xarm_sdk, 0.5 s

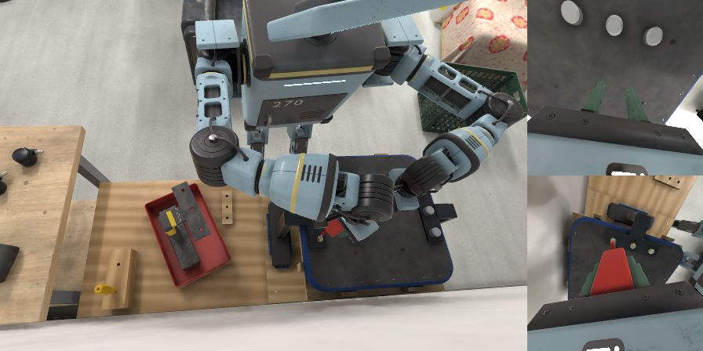R 492 -11 1154, -1 0 -100, -92 -40 1, 42. L 423 201 1037, 0 0 -100, -100 10 0, 37. Base. Camera 623 -268 1836, -38 13 -91, 16 98 7
right.set_servo_cartesian([491.6, -10.5, 1154.0, 179.4, 0.2, -66.6])
right.set_gripper_position(323)
left.set_servo_cartesian([423.4, 201.2, 1037.1, -179.8, -0.1, -95.7])
left.set_gripper_position(284)
base.move(0.0, 0.0, 0.0)

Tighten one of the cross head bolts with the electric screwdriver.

right.set_servo_cartesian([500.7, -10.5, 1155.0, 179.7, 0.1, -66.5])
right.set_gripper_position(247)
left.set_servo_cartesian([423.7, 201.3, 1036.9, -179.7, -0.2, -95.7])
base.move(0.0, -0.1, 0.0)
